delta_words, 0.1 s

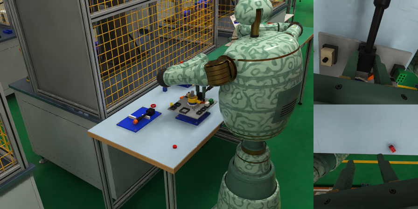R 472 781 1881, 0 100 1, 39 0 92, 46. L 197 885 1684, 0 100 0, 79 0 -61, 28. Base. Camera 990, -3 49 87, 100 7 0

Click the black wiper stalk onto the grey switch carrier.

R right 0 L left 1 down 7 near 1 tipaway 0 close 28 B500500500
